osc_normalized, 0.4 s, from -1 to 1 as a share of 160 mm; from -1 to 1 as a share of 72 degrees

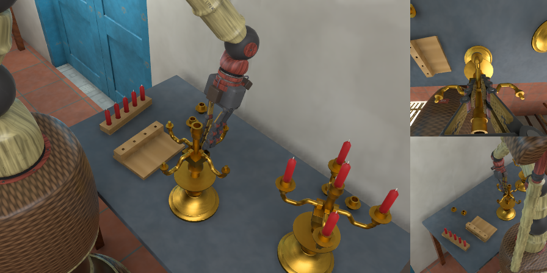R 470 -202 982, -34 -2 -94, 7 -100 -1, 11. Base. Camera -22 -741 1700, 48 53 -70, 77 -64 4

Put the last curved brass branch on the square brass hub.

[0.000, -0.001, 0.010, 0.000, 0.000, 0.000, 0.62, 0.000, 0.000, 0.000]
